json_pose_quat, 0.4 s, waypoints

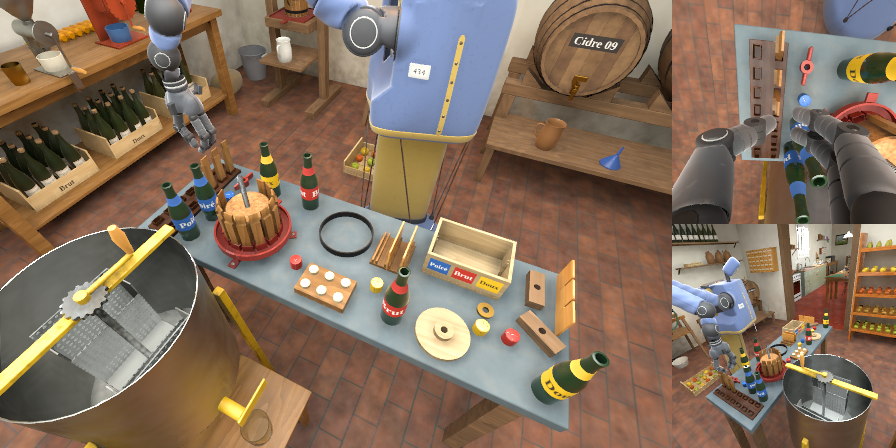R 425 -712 215, 1 4 -100, 25 97 4, 19, tips 0 -22 177, 15 20 178, -15 20 178. Base. Camera 1216 -145 824, -65 -10 -75, -17 99 1
{"arm": {"position": [0.425, -0.712, 0.215], "rotation": [0.005, 0.128, 0.991, 0.021], "gripper": 0.019, "thumb": [0.000, -0.022, 0.177], "index": [0.015, 0.020, 0.178], "middle": [-0.015, 0.020, 0.178]}, "base": [0.000, 0.000, 0.000]}

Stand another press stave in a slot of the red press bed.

{"arm": {"position": [0.419, -0.719, 0.147], "rotation": [0.004, 0.133, 0.991, 0.017], "middle": [-0.015, 0.019, 0.178]}, "base": [0.000, 0.000, -0.001]}
